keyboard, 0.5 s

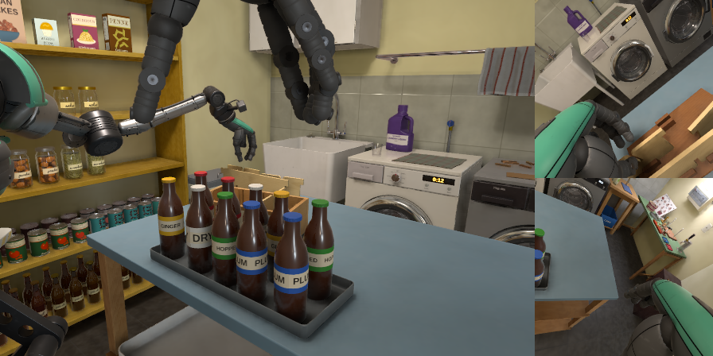R -27 13 261, 0 100 0, 97 0 25, 96, tips 15 -12 123, 21 106 124, 4 106 125, -13 107 122, -28 104 102. L -73 221 1146, 1 100 0, -69 1 -73, 19, tips 15 -30 125, 24 -64 126, 6 -63 126, -10 -40 66, -22 -39 60. Base. Camera 368, 0 25 97, 100 -1 0

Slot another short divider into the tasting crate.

L> a4 f11 w16 q4 x1
